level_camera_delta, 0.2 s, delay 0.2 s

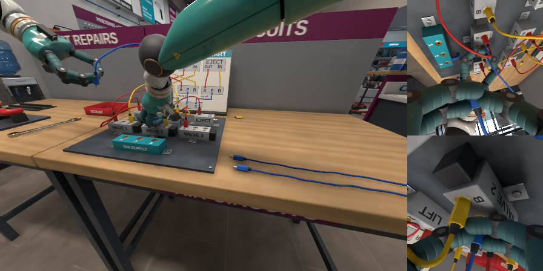R -154 154 437, -29 75 59, -66 29 -70, 0, tips 0 -9 130, 12 -2 128, -12 13 132. L -292 23 400, 75 66 4, 22 -31 92, 0, tips 0 11 130, 12 0 127, -12 -10 132. Base. Head 0 26. Camera 1058, 0 43 90, 100 0 0

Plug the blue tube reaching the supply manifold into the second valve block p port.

R502515495488500494500t500518486i500493494m500482490 L500500501500500500501t500488491i500498502m500517488 B500500500
